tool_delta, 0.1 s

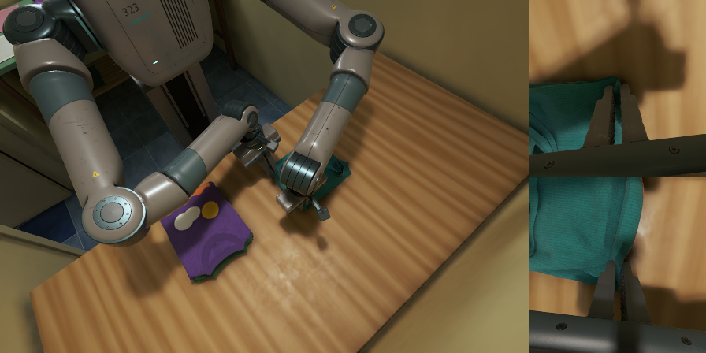R -56 721 409, 21 98 -6, -77 13 -62, 8. L 32 720 296, 3 99 16, -78 12 -61, 8. Base. Camera 1540, -10 87 48, 99 11 0

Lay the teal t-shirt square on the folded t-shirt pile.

R500500502500500500501 L500499502500500500499 B500500500
